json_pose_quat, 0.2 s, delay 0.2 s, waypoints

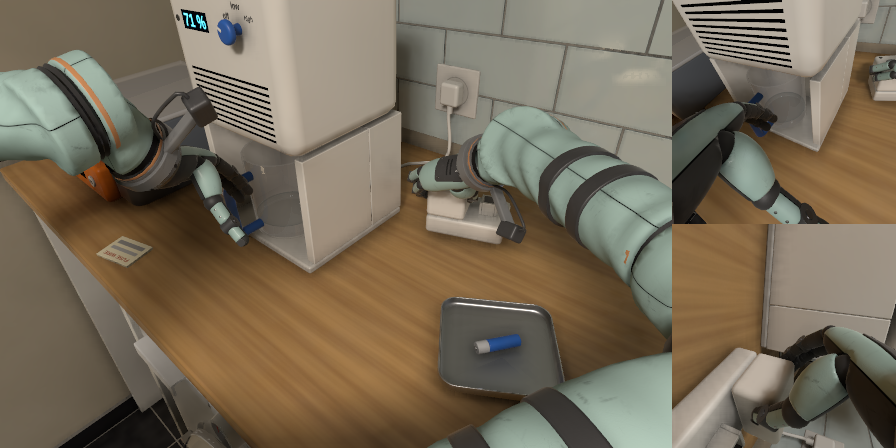R 582 -460 67, 63 -28 -72, 41 91 0, 50, tips 13 7 105, 17 69 105, 3 70 105. L 438 -208 147, -5 -52 -85, -98 -16 15, 81, tips 13 22 97, 18 -101 97, 3 -101 99. Camera 16 -324 425, 82 4 -57, -1 -100 -7
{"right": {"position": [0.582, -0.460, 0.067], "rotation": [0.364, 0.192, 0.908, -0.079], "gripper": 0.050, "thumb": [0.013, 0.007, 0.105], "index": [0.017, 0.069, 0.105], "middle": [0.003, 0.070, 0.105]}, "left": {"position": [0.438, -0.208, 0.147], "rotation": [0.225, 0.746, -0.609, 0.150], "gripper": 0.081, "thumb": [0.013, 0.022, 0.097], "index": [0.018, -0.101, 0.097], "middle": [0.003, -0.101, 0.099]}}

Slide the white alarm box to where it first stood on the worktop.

{"right": {"position": [0.659, -0.507, 0.068], "rotation": [0.365, 0.239, 0.894, -0.104], "gripper": 0.035, "thumb": [0.014, 0.029, 0.101], "index": [0.017, 0.056, 0.103], "middle": [0.004, 0.061, 0.103]}, "left": {"rotation": [0.224, 0.745, -0.610, 0.153], "thumb": [0.013, 0.023, 0.096], "index": [0.018, -0.102, 0.096]}}
